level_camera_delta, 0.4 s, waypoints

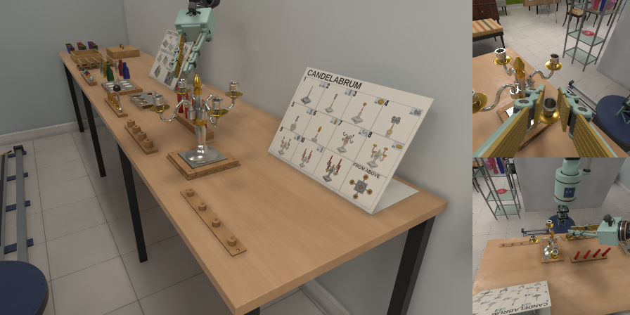R -176 237 1097, -18 56 -81, -97 5 25, 26. Base. Camera 507, -1 45 89, 100 2 0

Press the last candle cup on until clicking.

R500509501499501501488 B500499500
